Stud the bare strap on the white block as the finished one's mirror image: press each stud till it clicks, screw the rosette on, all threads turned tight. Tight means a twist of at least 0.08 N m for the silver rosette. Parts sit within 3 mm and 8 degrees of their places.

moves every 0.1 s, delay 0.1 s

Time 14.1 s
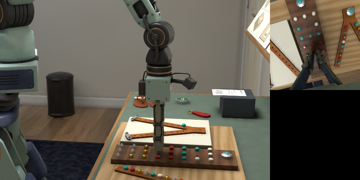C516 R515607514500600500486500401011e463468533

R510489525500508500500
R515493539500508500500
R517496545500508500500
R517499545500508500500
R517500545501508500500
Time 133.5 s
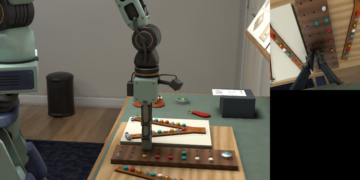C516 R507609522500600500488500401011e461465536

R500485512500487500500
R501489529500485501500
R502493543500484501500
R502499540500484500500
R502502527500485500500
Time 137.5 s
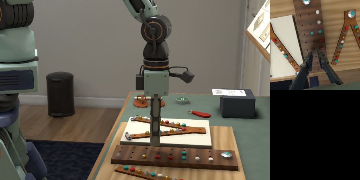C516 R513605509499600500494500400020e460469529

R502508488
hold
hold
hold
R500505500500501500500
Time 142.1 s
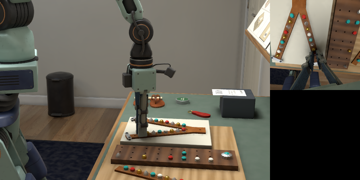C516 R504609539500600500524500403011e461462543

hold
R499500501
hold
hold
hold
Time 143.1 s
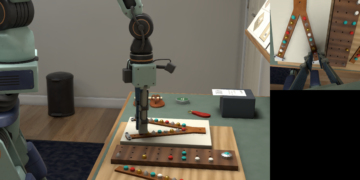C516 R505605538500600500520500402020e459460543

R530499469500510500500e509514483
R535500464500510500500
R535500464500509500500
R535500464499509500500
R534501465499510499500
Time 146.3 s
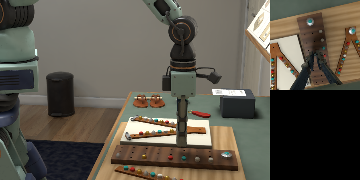C516 R527604515500600500498500400011e466472533

R459497535500491500500
R458499535501490501500
R459501535501490501500
R461501534501490501500
R469502527500490501500
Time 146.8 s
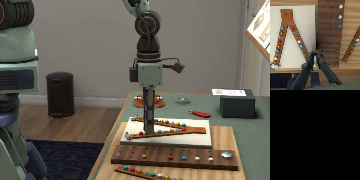C516 R504603534501600500516499401011e457459542

R481502517500491501500
R491502507501495501500
hold
hold
hold
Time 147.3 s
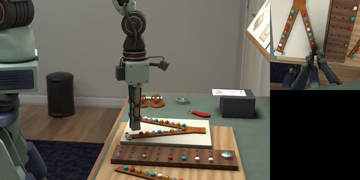C516 R499604538500600500524500403011e456457543

R500506500
R500510500
R500510500
R500507500
R500507500
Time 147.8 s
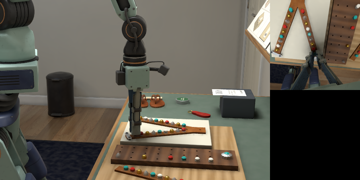C516 R499608538500600500524500403011e458460542

R500507500
R500508500
R500510500
R500509500
hold
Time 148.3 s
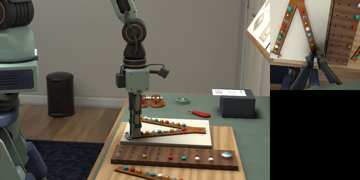C516 R499609538500600500524500403011e460461542

hold
R500504500
R500500500500500500510
R500499500500500500509
hold
hold
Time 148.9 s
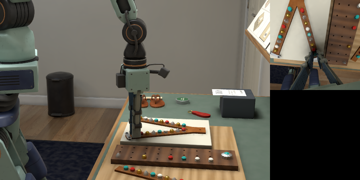C516 R499609538500600500524500403019e459460542

hold
hold
R500494500500500500518
R500489500e491494499
R504488498500502500500e492495499
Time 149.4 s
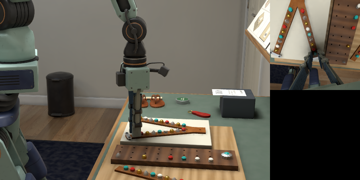C516 R499606538500600500524500403028e457459542

R510491494500505500500e497499499
R524495488500506500500e506506495
R535499482500506500500e513514490
R541501479500506500500
R541501479500506500500
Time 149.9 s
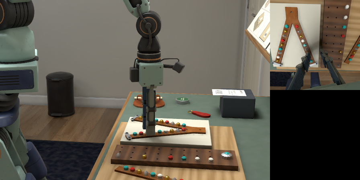C516 R513604531500600500514500401038e461463539

R541500479499506499500
R540500479499506499500
R541500478500506499500
R541500478500506500500
R541500479499506499500
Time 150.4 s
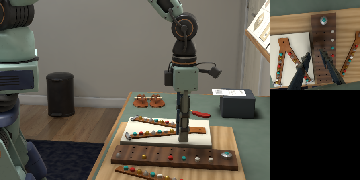C516 R536604519499600500502501400038e471476534

R540500480499506499500
R541500479500506499500
R540501479500506499500
R531505484499506499500
R522507489499506499500
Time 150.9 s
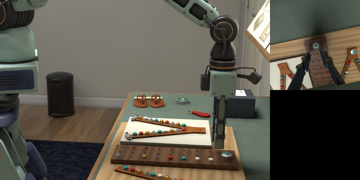C516 R556605509499600500491500400038e482495532

R511506494
hold
hold
hold
R500507500
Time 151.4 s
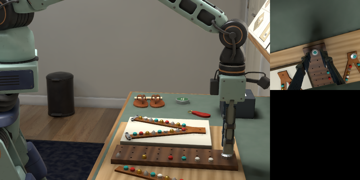C516 R559606508500600500488500401038e483499532

R500514500
R500514500
R501508500
hold
hold
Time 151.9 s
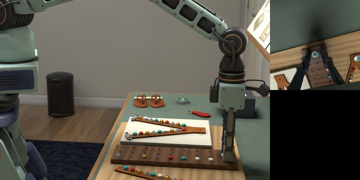C516 R559611508500600500488500401038e484502532

R500500500500500500462
hold
hold
hold
hold
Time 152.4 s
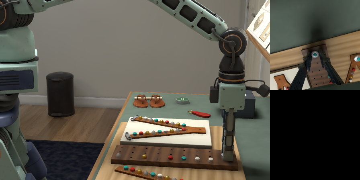C516 R559611508500600500488500401027e484502532

hold
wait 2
R500493500
R500486501
R499483505500501500500
R497484511500503500500
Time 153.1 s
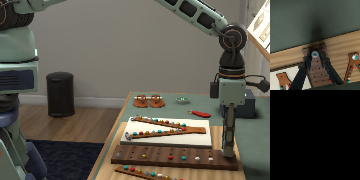C516 R559607508500600500487500401027e483498533

R494486524500503500500
R491488536500502500500
R489493542500502501500
R489497541500503501500e495479516
R489500540501503501500
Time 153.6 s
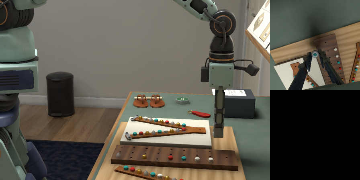C516 R555602524500600499483499401027e481487540

R489500541501503500500
R489500542
R490500540500502500500
R492501532501503501500
R494503522501503501500
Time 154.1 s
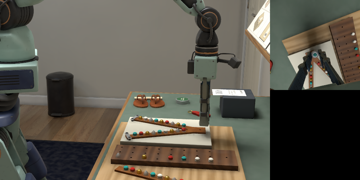C516 R549602547500600499477499403027e479478551

R497502511
hold
hold
hold
R500506500
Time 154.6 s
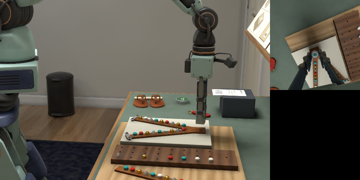C516 R548603550499600500476500403027e479477553

R500512500
R500512500500500499500
R500509500
R500507500
R500505500
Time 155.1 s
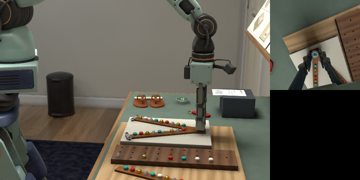C516 R548608550500600500476500403027e481480552

hold
hold
R500502500500510500500
R500502500500522500500
R500502500500535500500
R500502500500545500500
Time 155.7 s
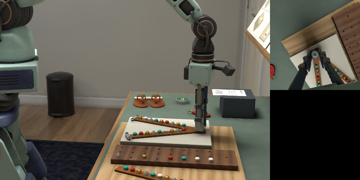C516 R548608550500600500455500411027e482480556

R500502500501549500500
R500502501501549499500
R500502501500550499500
R500502501500550500500
R501502501501550500500e502503514
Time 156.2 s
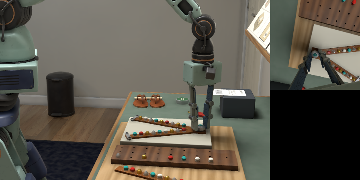C516 R548608550500600500402500480027e483480565

R501502501500550499500
R501502501500550499500
R501502501500550499500
R501502501500550499500
R501502501500548499500
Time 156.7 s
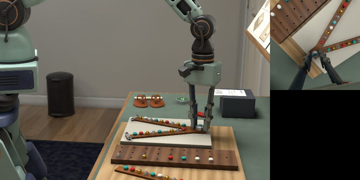C516 R547608550500600500426500567027e484481574

R501502501500540499500
R501502500500529499500
R501502500500516500500
R501502500500506500500
hold
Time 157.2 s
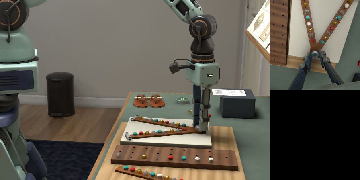C516 R547608550500600500471500596027e485483578

hold
R500500500
hold
hold
hold
R500500500500500500511
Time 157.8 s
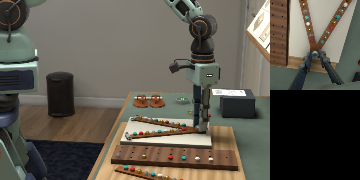C516 R547608550500600500471500596027e485483578

hold
hold
hold
R501501500500497500500
R501501500500490500500
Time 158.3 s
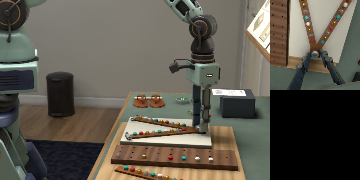C516 R548608550500600500469500595038e485483578

R501501500500479500500
R500500500500464500500
R500500500499452500500
R500500500499448500500
R500500500500447500500
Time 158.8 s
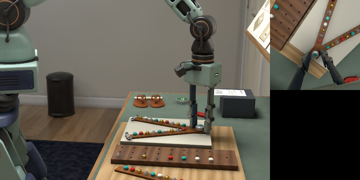C516 R548608550500600499415501553038e484481572

R500500500500447501500
R500500500500447501500
R500500500500448500500
R500500499500448500500
R500500500499447500500
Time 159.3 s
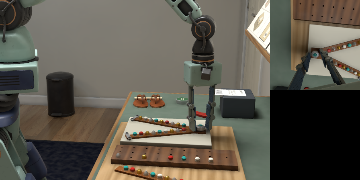C516 R548608550500600500409500458038e483480562

R501500500499447500500
R500500500500448501500e497501479
R500500500500449501500
R500500500500448500500
R499500501500447500500
